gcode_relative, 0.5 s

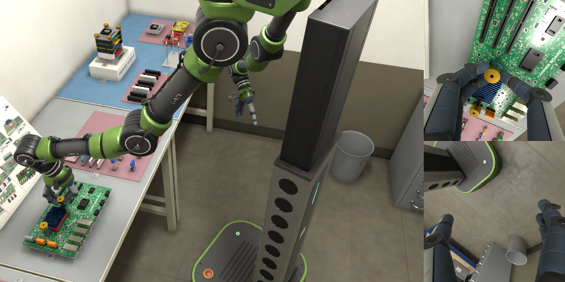R 293 -378 800, -26 18 -95, 83 -46 -31, 126, tips 0 -75 146, 12 74 147, -12 74 147. L 514 489 940, 13 10 -99, -78 -60 -16, 12, tips 0 15 144, 12 -16 146, -12 -14 146. Base. Camera -331 883 2000, 39 -60 -70, -83 -56 2

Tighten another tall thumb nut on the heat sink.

T1 G91 G1 X0.0 Y0.4 Z0.1
T2 G91 G1 X0.4 Y2.9 Z-0.3 A0.1 B0.0 C-59.5 S0.5
